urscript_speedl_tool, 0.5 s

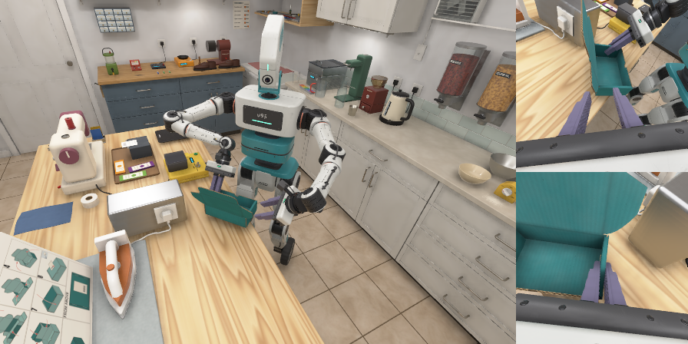R -174 819 892, -23 79 -56, -93 0 38, 9. L 41 709 718, -57 67 48, 36 -33 87, 45. Base. Camera 874, 2 59 80, 100 -4 0

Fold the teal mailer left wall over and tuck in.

speedl(in_tool([-0.010, 0.002, 0.035, -0.01, 0.00, 0.00]), a=5) # right
rq_move(176) # right
speedl(in_tool([-0.002, -0.021, 0.022, -0.01, 0.00, 0.01]), a=5) # left
rq_move(166) # left
set_base([0.000, 0.000, 0.000])
